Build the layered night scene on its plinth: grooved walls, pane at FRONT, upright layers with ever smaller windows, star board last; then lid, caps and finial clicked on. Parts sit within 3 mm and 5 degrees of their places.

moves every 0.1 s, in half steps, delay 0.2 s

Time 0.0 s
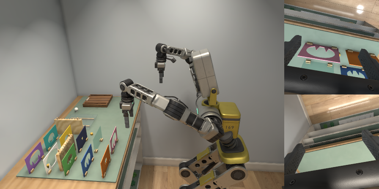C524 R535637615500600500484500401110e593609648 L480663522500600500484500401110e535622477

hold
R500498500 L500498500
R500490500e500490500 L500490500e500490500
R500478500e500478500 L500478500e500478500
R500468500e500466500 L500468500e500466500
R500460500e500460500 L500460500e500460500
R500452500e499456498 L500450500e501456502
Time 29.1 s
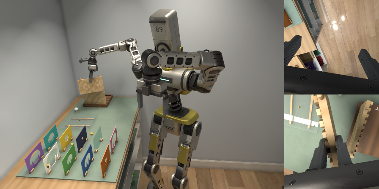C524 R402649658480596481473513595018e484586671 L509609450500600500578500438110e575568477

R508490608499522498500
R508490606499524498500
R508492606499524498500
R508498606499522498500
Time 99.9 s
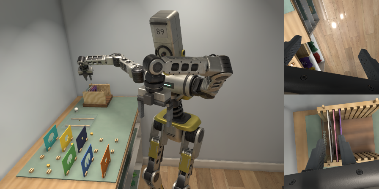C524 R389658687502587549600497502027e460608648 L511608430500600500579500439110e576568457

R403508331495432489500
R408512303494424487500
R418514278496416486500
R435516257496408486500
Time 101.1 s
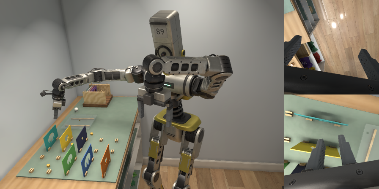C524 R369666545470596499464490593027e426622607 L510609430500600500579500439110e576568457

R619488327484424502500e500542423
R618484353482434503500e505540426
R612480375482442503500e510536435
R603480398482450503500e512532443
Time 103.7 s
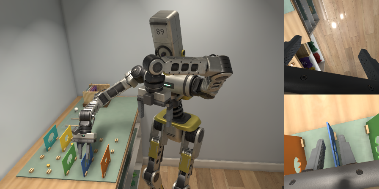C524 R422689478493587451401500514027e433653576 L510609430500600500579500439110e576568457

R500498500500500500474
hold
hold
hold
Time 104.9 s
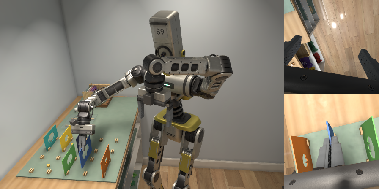C524 R421674480491587451401499516003e431648575 L510609430500600500579500439110e576568457

R450456567500534500500
R445476573500536500500
R445488575498538501500
R446492577498538501500
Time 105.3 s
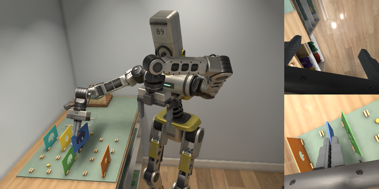C524 R411661492481586454407499537003e427642583 L510609430500600500579500439110e576568457

R448494576500536500500
R450494577500536500500
R451494579500538500500
R454494583500538500500
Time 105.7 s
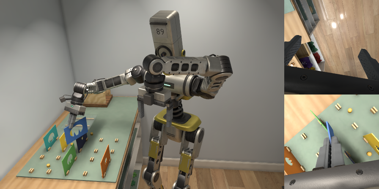C524 R400659509469586460421500561003e427638596 L510609430500600500579500439110e576568457

R454494585500536500500
R457494586501536502500
R459494587501536502500
R462494589500538500500
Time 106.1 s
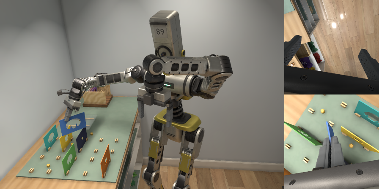C524 R390658527458586470441500581003e429632609 L510609430500600500579500439110e576568457

R463494593500538500500
R465494594501536502500
R470492595501536502500
R472494597500538500500
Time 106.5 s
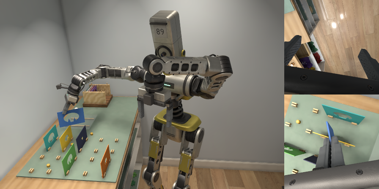C524 R381657546451585482465500594003e433620622 L510609430500600500579500439110e576568457

R474494598500538500500
R477494599500536500500
R481494598501536502500
R485494597501536502500
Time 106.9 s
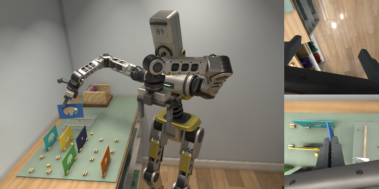C524 R375655567447585496492500600003e440603630 L510609430500600500579500439110e576568457

R487492597500538500500
R489492598500538500500
R493494599502536499500
R495494599502536501500
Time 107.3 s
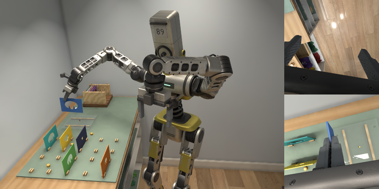C524 R372654588448585511520500598003e447592634 L510609430500600500579500439110e576568457

R497494598501538502500
R502494599500538500500
R504494598502536499500
R507492595502536499500
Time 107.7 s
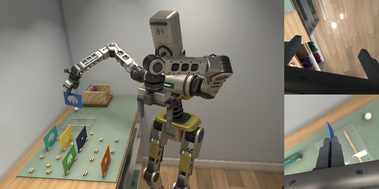C524 R371653610452584525546500589003e453586637 L510609430500600500579500439110e576568457

R508492593501538502500
R512492590501538502500
R514494590502536499500
R515494589502536499500
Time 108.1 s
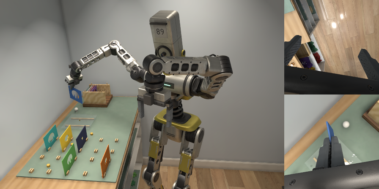C524 R373651630460584538569500573003e457583638 L510609430500600500579500439110e576568457

R519494588502538499500
R521494586501538502500
R522494583501536502500
R526492580502536499500
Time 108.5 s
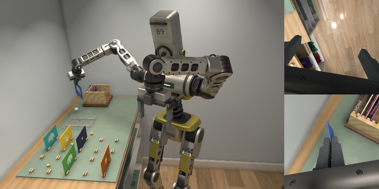C524 R376650649472583548586499551003e459582638 L510609430500600500579500439110e576568457

R527492580502536499500
R527494580502538499500
R527496578502536499500
R525500570501532502500
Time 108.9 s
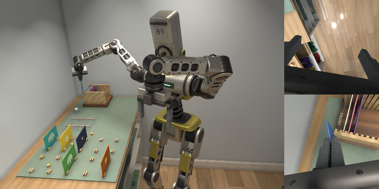C524 R382648667486583554596500526003e459581639 L510609430500600500579500439110e576568457

R522504558501528502500
R516506543502522499500e491520505
R509508527502514499500
R504506514
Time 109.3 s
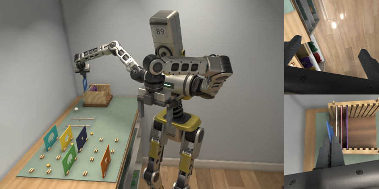C524 R387648681498583556600500503003e457584639 L511609430500600500579500439110e576568457

hold
R500500500
hold
B500500499
B502500489
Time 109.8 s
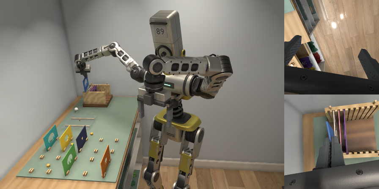C524 R388649683500582557600500499003e456586639 L510609430500600500579500439110e576568457

B505500472
R501500502 L498500501 B508500459
L496500501 B509500456
B507500466
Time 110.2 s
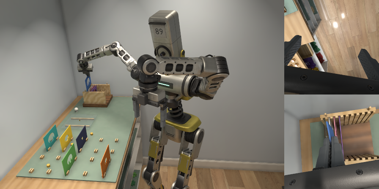C524 R394649691503582557600500494003e459586642 L503609431500600500576500435110e572568456

B503500484
R499498498 L504500499
hold
hold
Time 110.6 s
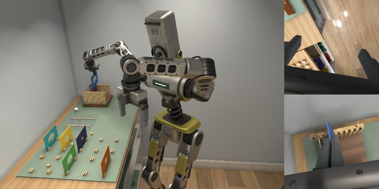C524 R404650701508582556599500486003e466586648 L491609434500600500570500429110e559568452

R500502500
hold
hold
hold
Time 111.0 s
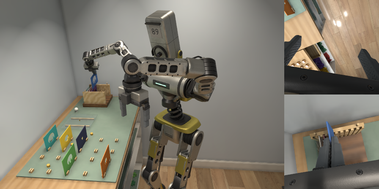C524 R403650701508582556599500486003e465586648 L492609434500600500570500429110e560568452

R498510501
R498518501498500501500
R498524501
R500522500
R500518500
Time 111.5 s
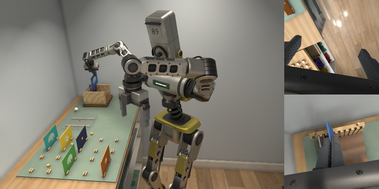C524 R403651701508583556599500486003e465587648 L492609434500600500570500429110e560568452

R500514500
R499512496
R498510494498500499500
R499514498496500499500
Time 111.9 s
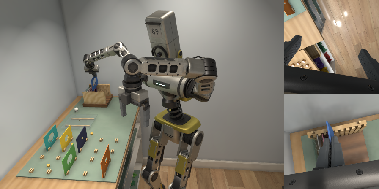C524 R403655701508583556599500486003e464588648 L492609434500600500570500429110e560568452

R501522502496500501500
R502540506494500502500
R502556506492500502500
R500570506492500502500
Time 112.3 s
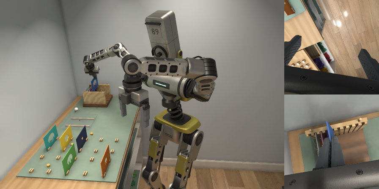C524 R403660701508584554599500486003e463591649 L492609434500600500570500429110e560568452

R500578506
R501572502498500499500
R500558500
R500540500
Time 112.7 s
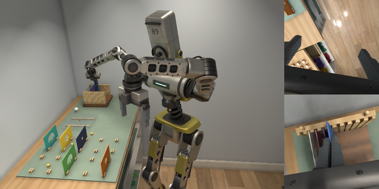C524 R403673702507586550599500486003e460596649 L492609434500600500570500429110e560568452

R500526500
R502512499
hold
hold
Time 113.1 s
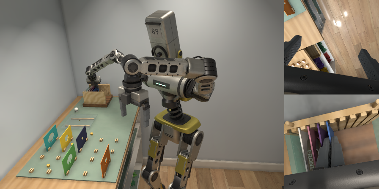C524 R403683702508587549599499486003e457601648 L492609434500600500570500429110e560568452

hold
R500502500500500500500
hold
hold
hold
R500500500
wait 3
R500500500500500500510
R500500500500500500507
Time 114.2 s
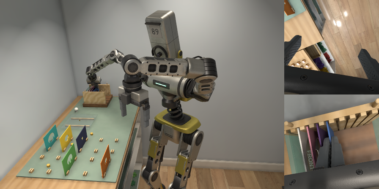C524 R403683702507587550599500486003e457601648 L492609434500600500570500429110e560568452

hold
hold
R500496500
R500478500
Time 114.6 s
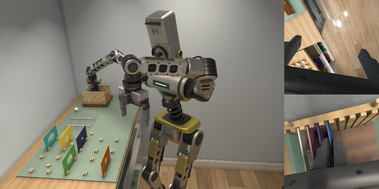C524 R403683702507587550599500486009e457601648 L492609434500600500570500429110e560568452

R499458498
R497436490498500501500
R492430471496500499500
R481452437490500501500
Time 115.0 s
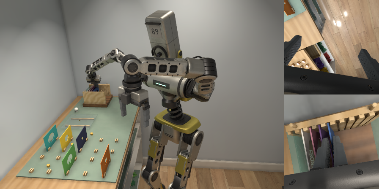C524 R403678702507587550599500486009e458598648 L492609434500600500570500429110e560568452

R470482404486500504517
R467500391485498504500
R467508391484500502500e493508498
R467512391484500502500
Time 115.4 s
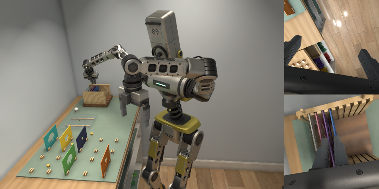C524 R399668689506590544599500486025e461592648 L492609434500600500570500429110e560568452

R466512389484500502500
R469512390484500502500
R467512391485500504500
R466512389485500504500
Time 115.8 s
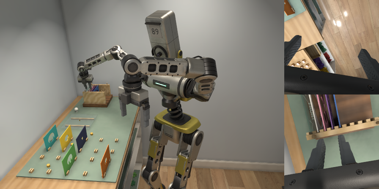C524 R391670663504595532599501486026e457595646 L492609434500600500570500429110e560568452

R467510391485500504500
R467510391482498503500
R467510391482498503500
R467512391485500504500
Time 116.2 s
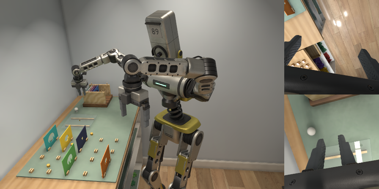C524 R385672642501597523599502486026e453600644 L492609434500600500570500429110e560568452

R466512389485500504500
R466510389485500504500
R467508391484500502500
R469510390484500502500
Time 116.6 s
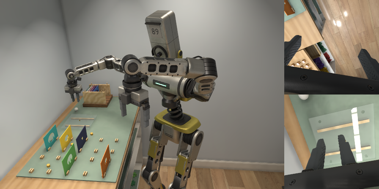C524 R378674618499599511599503487026e445611639 L492609434500600500570500429110e560568452

R466510389485500504500
R466510389485498504500e465538437
R467510391485498504500e467534432
R467508391485500504500e470530427
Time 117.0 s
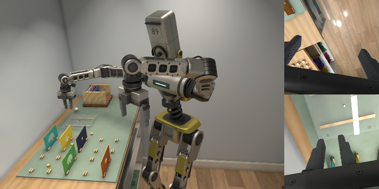C524 R371676594497600499599503486026e437624628 L492609434500600500570500429110e560568452

R469510390485500504500
R466508389485500504500
R467510393485500504500
R470508402486500504500
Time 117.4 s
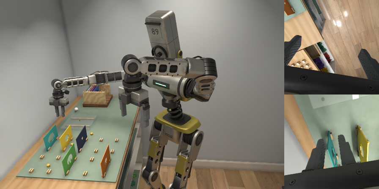C524 R364678571494599488599504486026e430630612 L492609434500600500570500429110e560568452

R475506415488500503500
R482504439490500503500
R488504462
R493502483497500503500
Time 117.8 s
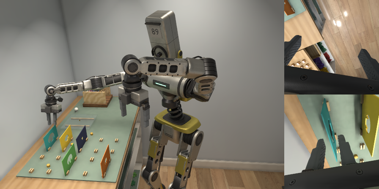C524 R358680549493597478599504486026e426632594 L492609434500600500570500429110e560568452

R498500494
hold
hold
R500512500
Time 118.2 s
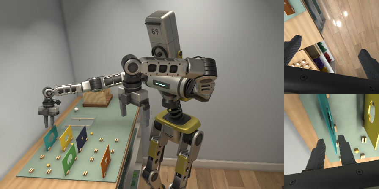C524 R356681544491596475599505486026e426631590 L492609434500600500570500429110e560568452

R500524500
R502534499
R502536501
R500532500
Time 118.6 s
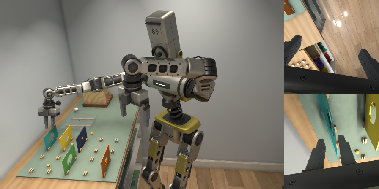C524 R356683544491596475599505486026e426632589 L492609434500600500570500429110e560568452

R500522500
R500512500
hold
hold
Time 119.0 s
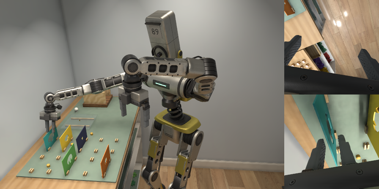C524 R356690544491596475599505486026e426635589 L492609434500600500570500429110e560568452

R500498500501500498474
hold
hold
hold
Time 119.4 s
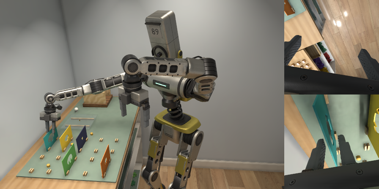C524 R356690544492597475599505486025e426635588 L492609434500600500570500429110e560568452

R500498500
R500482500
R500458500
R501430504500498500500
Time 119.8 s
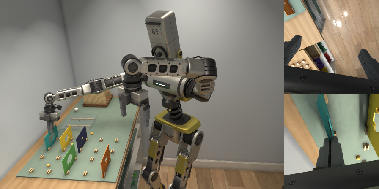C524 R356689544492597475599504486002e426634587 L492609434500600500570500429110e560568452

R504412507500494500500
R514408521500486500500
R526416536500476500500
R533440547500468500500
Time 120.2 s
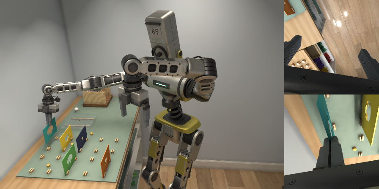C524 R357674545493597475599505489002e425630590 L492609434500600500570500429110e560568452

R534462551500464500500
R535480553501462498500
R537488554501462498500
R537492554502462499500
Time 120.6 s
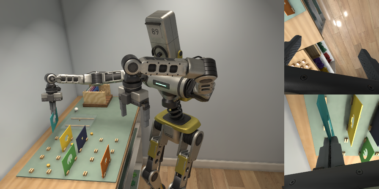C524 R364662556498597475599505513002e426626602 L492609434500600500570500429110e560568452

R535492555500464500500
R533492555500464500500
R534492557502462499500
R534492557502462499500
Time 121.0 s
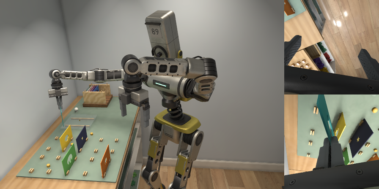C524 R371660567505597476592505540002e429625613 L492609434500600500570500429110e560568452

R532490558501464498500
R531490560501464498500
R531492562502464499500
R531492562501464502500
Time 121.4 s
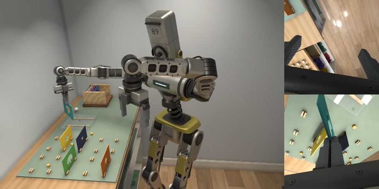C524 R378658580512597479577504563002e433623623 L492609434500600500570500429110e560568452

R529492563500462500500
R527492563502462499500
R527492563502464499500
R528490565502464499500
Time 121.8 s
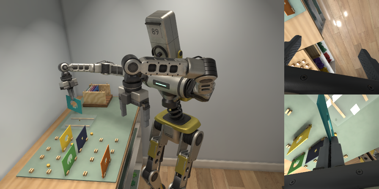C524 R385656593517597484557504582002e439618632 L492609434500600500570500429110e560568452

R526490566500462500500
R524492566500462500500
R524492566501464502500
R521492565502464501500
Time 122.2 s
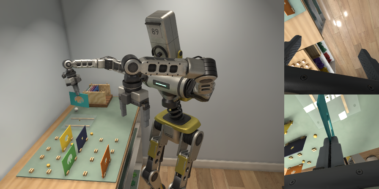C524 R391654607521597490532503595002e445611639 L492609434500600500570500429110e560568452

R521490565502462499500
R519492565500462500500
R518492568500464500500
R518490568502464501500
